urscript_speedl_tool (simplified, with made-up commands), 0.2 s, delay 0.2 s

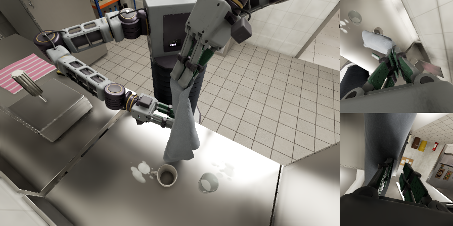R 25 449 281, 93 13 -33, 33 2 94, 29. L 34 235 265, -43 85 -31, -69 -53 -50, 2. Camera 705, 1 82 57, 100 -2 0

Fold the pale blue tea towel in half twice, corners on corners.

right: speedl(in_tool([-0.002, -0.001, 0.004, 0.00, 0.00, 0.00]), a=5)
right: rq_move(188)
left: speedl(in_tool([0.000, 0.000, 0.000, 0.00, 0.00, 0.00]), a=5)
left: rq_move(255)
